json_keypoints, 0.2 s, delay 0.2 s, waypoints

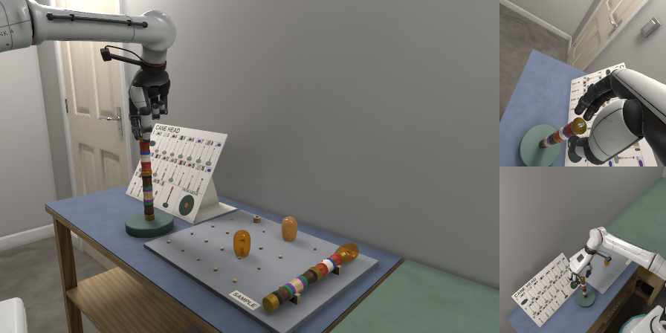R 518 283 284, 0 -1 -100, 13 99 -1, 41, tips 21 35 176, 34 98 178, 9 98 178, -14 57 94, -30 56 84. Base. Camera 220 -689 429, 54 80 -24, 83 -56 0
{"arm": {"points": [517.8, 284.1, 404.1, 514.5, 252.7, 284.4, 522.3, 313.1, 283.8], "thumb": [21.5, 35.4, 176.2], "index": [34.0, 97.7, 178.0], "middle": [9.2, 97.6, 177.9], "ring": [-13.9, 56.7, 93.7], "little": [-30.0, 55.9, 84.1]}, "base": [0.0, 0.0, 0.000]}

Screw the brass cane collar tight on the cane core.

{"arm": {"points": [522.2, 284.0, 404.4, 533.6, 255.2, 284.5, 507.2, 310.0, 284.2], "thumb": [21.6, 35.2, 176.2], "index": [33.9, 98.0, 177.9], "middle": [9.2, 97.5, 177.9], "ring": [-14.0, 56.6, 93.7], "little": [-29.7, 56.0, 84.1]}, "base": [-0.2, 0.2, 0.000]}
